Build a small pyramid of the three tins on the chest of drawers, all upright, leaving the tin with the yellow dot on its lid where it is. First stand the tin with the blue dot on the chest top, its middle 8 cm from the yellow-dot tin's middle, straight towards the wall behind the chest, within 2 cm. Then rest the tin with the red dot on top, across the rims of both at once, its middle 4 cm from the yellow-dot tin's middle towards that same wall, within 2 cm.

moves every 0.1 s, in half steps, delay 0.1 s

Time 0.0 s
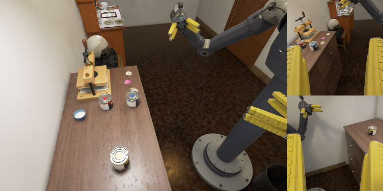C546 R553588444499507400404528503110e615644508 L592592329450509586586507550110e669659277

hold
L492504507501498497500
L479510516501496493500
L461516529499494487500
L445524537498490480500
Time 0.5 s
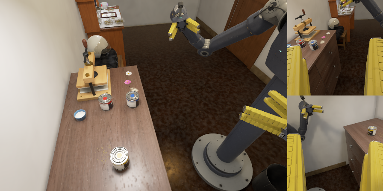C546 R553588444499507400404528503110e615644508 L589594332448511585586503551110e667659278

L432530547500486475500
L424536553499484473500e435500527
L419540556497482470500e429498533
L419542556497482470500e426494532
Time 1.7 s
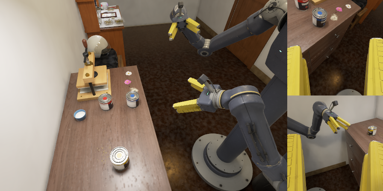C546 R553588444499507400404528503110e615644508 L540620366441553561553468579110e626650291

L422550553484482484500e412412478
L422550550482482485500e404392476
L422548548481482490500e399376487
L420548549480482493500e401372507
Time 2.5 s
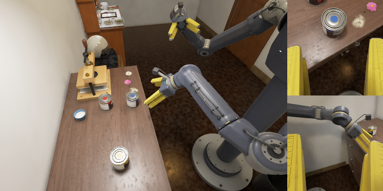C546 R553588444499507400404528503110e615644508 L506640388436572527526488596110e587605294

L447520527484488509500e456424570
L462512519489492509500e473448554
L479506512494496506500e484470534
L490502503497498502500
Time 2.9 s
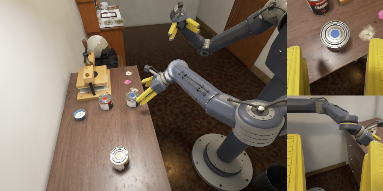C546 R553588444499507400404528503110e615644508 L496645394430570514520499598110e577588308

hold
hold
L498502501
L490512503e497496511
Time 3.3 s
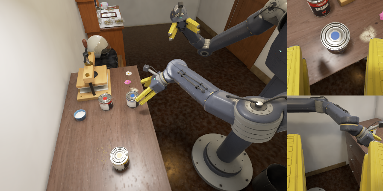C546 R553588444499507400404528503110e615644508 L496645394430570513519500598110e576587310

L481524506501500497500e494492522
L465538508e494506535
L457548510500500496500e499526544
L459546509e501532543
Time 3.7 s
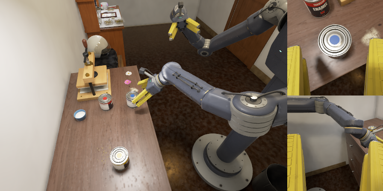C546 R553588444499507400404528503110e615644508 L490651395431571513519500598110e575587315

L467536507
L477526504
L485516502
L492508502
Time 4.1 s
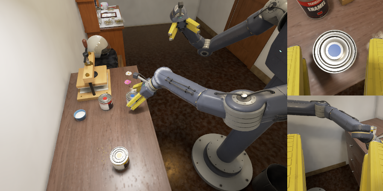C546 R553588444499507400404528503110e615644508 L484658396432572513519500598110e575592322

hold
L500500500
L502500499500500500460
L500500500500500500460
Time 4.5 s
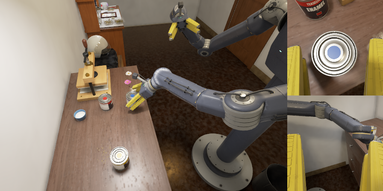C546 R553588444499507400404528503110e615644508 L483659397432572513519500598110e575593324

L500500500500500500460
hold
L500500500500500500460
L499500498500500500469
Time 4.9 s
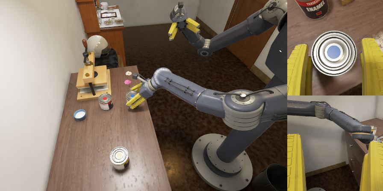C546 R553588444499507400404528503110e615644508 L483659397432572513519500598085e575593324

hold
hold
hold
hold
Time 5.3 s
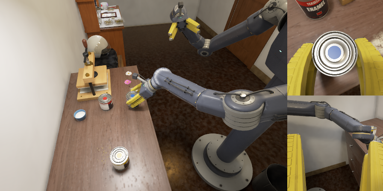C546 R553588444499507400404528503110e615644508 L483659396432572513519500598070e575593324

hold
hold
L498482501
L498460501
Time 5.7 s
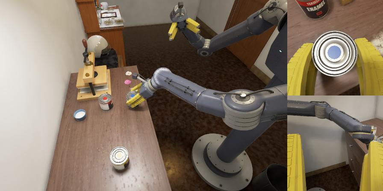C546 R553588444499507400404528503110e615644508 L483658396432572513519500598069e575593324

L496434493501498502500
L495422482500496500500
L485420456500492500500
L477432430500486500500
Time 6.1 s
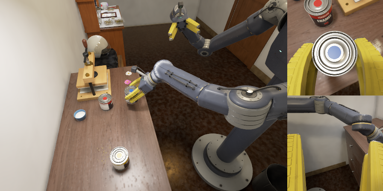C546 R553588444499507400404528503110e615644508 L482645394431572512517500599069e574586320

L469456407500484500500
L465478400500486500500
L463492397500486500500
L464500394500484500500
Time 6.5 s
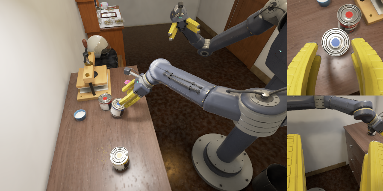C546 R553588444498507400404528503110e615644508 L475637374430572505506500600061e574579311

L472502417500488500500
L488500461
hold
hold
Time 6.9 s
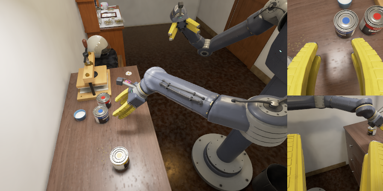C546 R553588444498507400404528503110e615644508 L471637361430572501500499600061e576579304

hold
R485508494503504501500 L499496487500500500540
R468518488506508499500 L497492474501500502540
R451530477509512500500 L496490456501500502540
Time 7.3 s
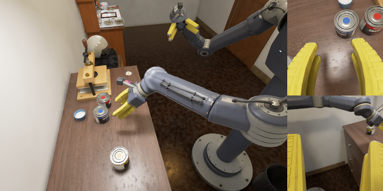C546 R551589444497508400404528506110e615644508 L471636359430572500500499600061e576579304

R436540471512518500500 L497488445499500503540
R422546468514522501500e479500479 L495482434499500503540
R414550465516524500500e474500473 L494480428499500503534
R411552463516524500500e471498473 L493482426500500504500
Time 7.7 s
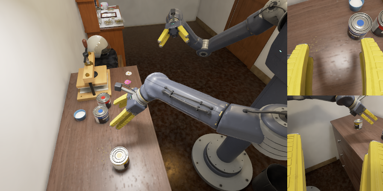C546 R537597437484517403406527520110e611644506 L470633347429570500500500600096e578578296

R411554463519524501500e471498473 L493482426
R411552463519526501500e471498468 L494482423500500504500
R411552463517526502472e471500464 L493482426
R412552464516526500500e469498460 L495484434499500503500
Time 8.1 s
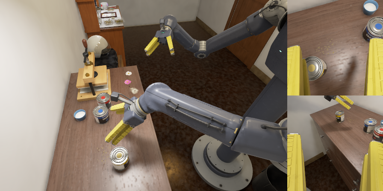C546 R518608430469528409411523538110e605643500 L468629331427568500500500600110e582577285

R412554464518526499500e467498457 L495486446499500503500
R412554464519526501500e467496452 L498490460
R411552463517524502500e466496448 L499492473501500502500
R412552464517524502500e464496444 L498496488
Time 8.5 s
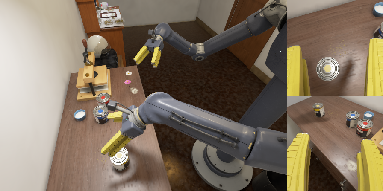C546 R499620422454539420418517555083e598642491 L468626321426567500500500600110e586576279

R412552464519526501500e464494440
R411552463519526501500e464492435
R412552462516526500500e463484442
R414554461516526500500e460470461
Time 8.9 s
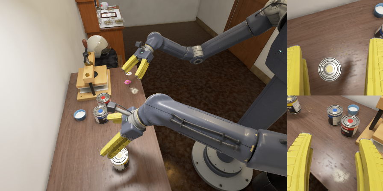C546 R480631414442548434429510569083e590640478 L467626320426567500500500600110e586576278

R417552462517526502500e455460472
R428548465514520501500e460462469
R441540469510514501500e466468464
R458530478505510502500e475474475
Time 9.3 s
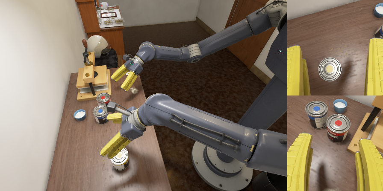C546 R464642406433554449440502580083e581633471 L467626320426567500500500600110e586576278

R472520483
R486512492
R495504496500500500500
hold
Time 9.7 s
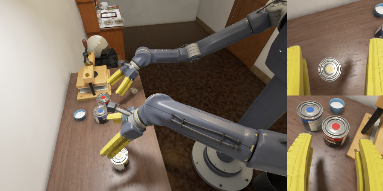C546 R459645403431554452443500582083e577629466 L467626320426567500500500600110e586576278

hold
R489516492
R475530484502500499500
R462542473 L500500500
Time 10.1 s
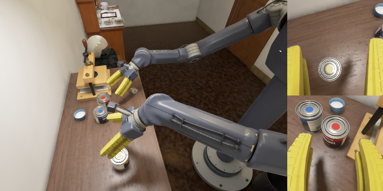C546 R457647402432554452442500582083e576629465 L468626320426567500500500600110e586576278

R457544471
R457542471
R460532477
R468520483
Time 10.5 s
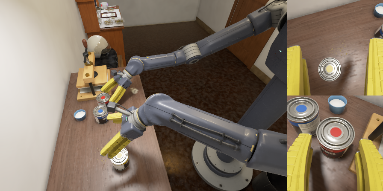C546 R448656396432555451442500581083e571623453 L467626320426567500500500600110e586576278

R470512491
R471506498
R477502499
R487502501
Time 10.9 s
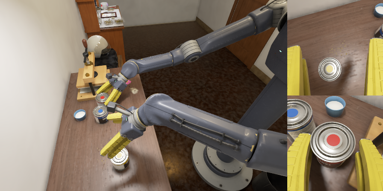C546 R442659394432555451442500581083e566613443 L468626320426567500500500600110e586576278

R491500500
R496500500
hold
hold
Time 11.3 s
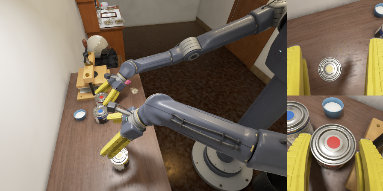C546 R441659394432555452442500582083e564607439 L467626320426567500500500600110e586576278

R500500500500500500478
hold
hold
hold
hold
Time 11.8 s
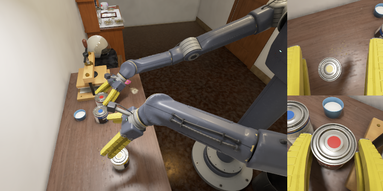C546 R441659394432555452442500582076e564607440 L468626320426567500500500600110e586576278

hold
hold
hold
R505496502
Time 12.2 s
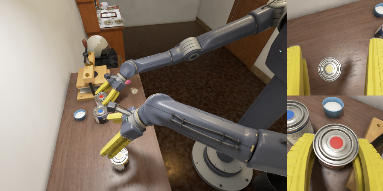C546 R441659394432555452442500582070e564607439 L468626320426567500500500600110e586576278

R517492502
R532488505
R546490504498498501500
R560492505498496501500
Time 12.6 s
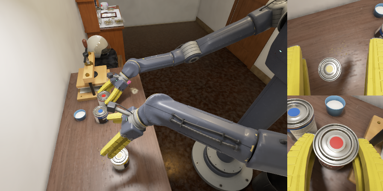C546 R445657395432555453443500582070e567616446 L467626320426567500500500600110e586576278

R574492505498494501500
R583494497498492501500e551566559
R584496483498492501500
R574498461500492500500
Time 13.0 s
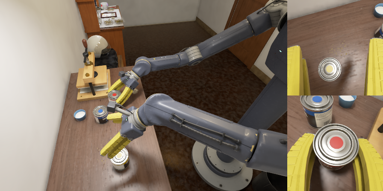C546 R461656395433555450440500580070e577631460 L467626320426567500500500600110e586576278

R564498442500490500500
R551498426499490498500
R541498418499490498500
R537500413500490500500
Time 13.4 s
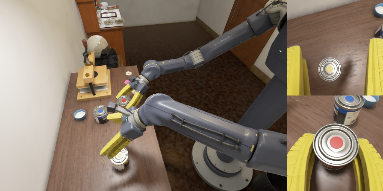C546 R474656382437555446435500576070e583638461 L468626320426567500500500600110e586576278

R535498414500490500500
R536498416498492501500
R534498417498492501500e509508449
R536502416500492500500
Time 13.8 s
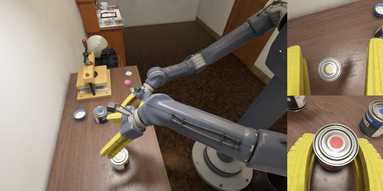C546 R482656364440555442430500572070e584639452 L467626320426567500500500600110e586576278

R535500419500492500500
R533502427500492500500
R528504439500494500500
R521506456500496500500
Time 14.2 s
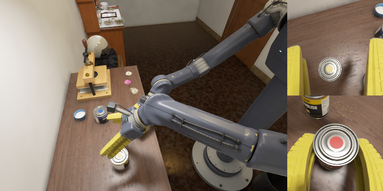C546 R488657348444555438426500567070e585640442 L468626320426567500500500600110e586576278

R517506470e498496492
R511506483e493494504
R508504489e493494504
Re497496502
